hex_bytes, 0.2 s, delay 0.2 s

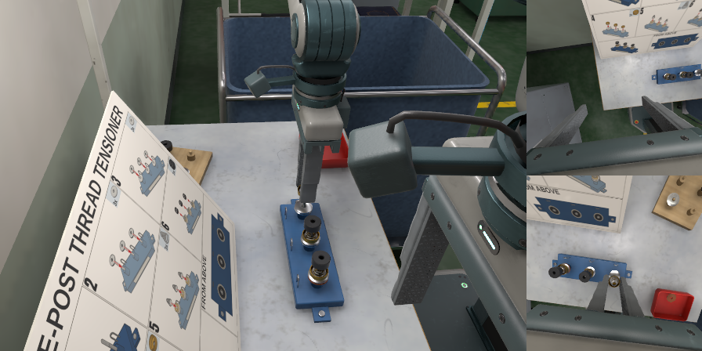R 80 472 515, 0 100 -1, -9 1 100, 25. L 137 310 142, 0 100 0, -11 0 99, 128. Base. Camera 555, 2 66 75, 100 -2 0

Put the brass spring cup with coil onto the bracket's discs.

7F97FB83A800800800FFF800800800800800800000800800800
